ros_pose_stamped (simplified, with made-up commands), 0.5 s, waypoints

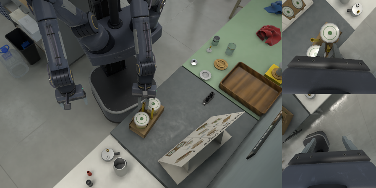R 384 -411 900, 0 0 -100, -26 -97 0, 90. L 512 -124 820, 31 -23 -92, -59 -81 0, 24. Base. Camera 981 -415 1911, -43 25 -87, 50 87 1
right_pose: {position: {x: 0.3844, y: -0.4111, z: 0.8995}, orientation: {x: 0.991, y: -0.131, z: 0.001, w: 0.001}}
right_gripper: {position: 0.0904}
left_pose: {position: {x: 0.5122, y: -0.1244, z: 0.8198}, orientation: {x: 0.933, y: -0.303, z: 0.185, w: 0.062}}
left_gripper: {position: 0.0240}
base: {forward: 0.0000, left: 0.0000, turn_left: 0.000}

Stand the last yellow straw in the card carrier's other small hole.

right_pose: {position: {x: 0.3844, y: -0.4109, z: 0.8995}, orientation: {x: 0.991, y: -0.131, z: 0.001, w: 0.001}}
left_pose: {position: {x: 0.5109, y: -0.1236, z: 0.8431}, orientation: {x: 0.933, y: -0.303, z: 0.185, w: 0.061}}
left_gripper: {position: 0.0640}
base: {forward: 0.0001, left: 0.0001, turn_left: 0.000}
